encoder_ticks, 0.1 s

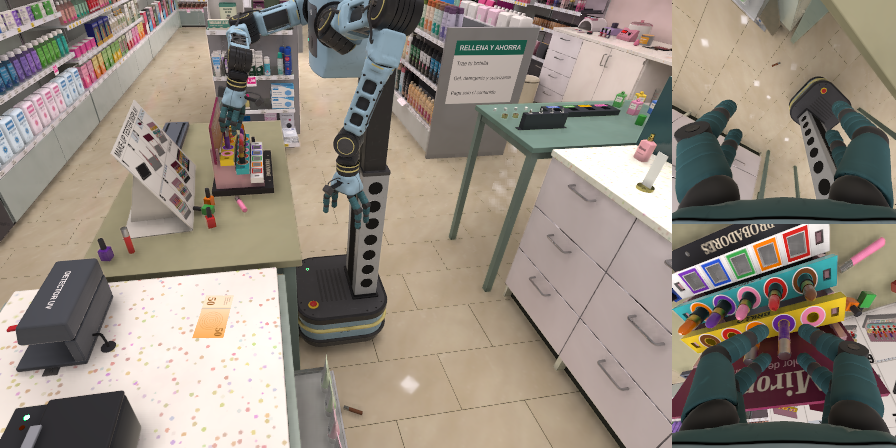R joints 76 -3 -95 89 63 -89 19, 401 100 1104, 24 -5 -97, 27 96 1, 30, tips 18 -23 131, 19 23 132, -19 23 131, -19 -23 131. L joints 33 119 -110 125 -124 18 -24, 85 478 985, 0 0 -100, 64 -77 0, 100, tips 18 58 131, 19 -58 131, -19 -57 131, -19 58 131. Torso joints 928. Base. Camera 286 1383 1610, -15 -80 -58, -99 17 3
2914,2016,968,3058,2759,1032,2263,30,18,-23,131,19,23,132,-19,23,131,-19,-23,131,2422,3397,794,3470,634,2255,1772,100,18,58,131,19,-58,131,-19,-57,131,-19,58,131,928,0,0,2048

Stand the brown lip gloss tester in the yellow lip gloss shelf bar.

2923,2088,1015,3157,2793,1028,2341,36,18,-26,131,19,26,131,-19,26,131,-19,-26,131,2424,3397,792,3471,631,2256,1774,100,18,58,131,19,-58,131,-19,-58,131,-19,58,131,928,0,0,2048
